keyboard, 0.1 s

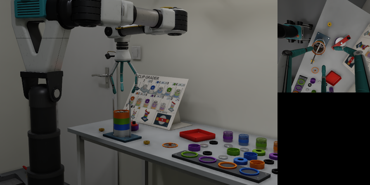R -78 251 1792, 1 100 1, 78 -1 63, 88, tips 0 -50 200, 44 25 199, -43 25 199. Base. Camera 1283, 0 14 99, 100 1 0

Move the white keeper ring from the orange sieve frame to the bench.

> a1 f10 s5 q1
